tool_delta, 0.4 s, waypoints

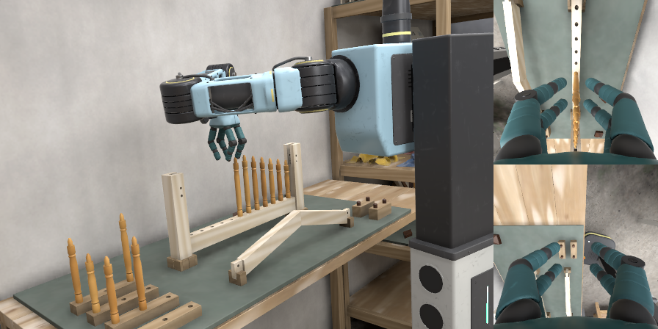R 489 173 1546, 0 100 0, 73 0 -69, 43, tips 19 -30 131, 19 30 131, -19 30 131, -19 -30 131. L -72 207 1317, 0 100 0, -73 0 69, 26, tips 19 21 131, 19 -21 131, -19 -21 131, -19 20 131. Base. Camera 485, -1 18 98, 100 8 0

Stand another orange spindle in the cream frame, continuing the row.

R499500499500500500501t500500500i500501500m500501500r500499500 L671500479500500500499t500499500i500500500m500500500r500500500 B500500500
